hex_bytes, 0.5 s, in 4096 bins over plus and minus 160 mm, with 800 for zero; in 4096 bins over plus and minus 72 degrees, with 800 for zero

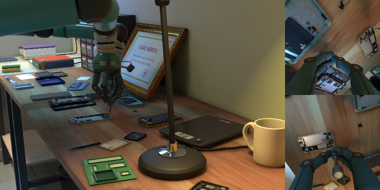R -118 318 1228, 0 100 0, 97 0 23, 3, tips 0 -9 145, 12 9 146, -12 13 146. L -137 354 1381, -20 95 -23, -34 -29 -90, 0, tips 0 6 145, 12 -4 146, -12 -3 146. Base. Camera 391, -1 25 97, 100 2 0

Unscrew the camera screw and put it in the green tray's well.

80782B7F7801804E39FFF800800800800800800800800800800800800800800800FFF800800800800800800800800800800800800
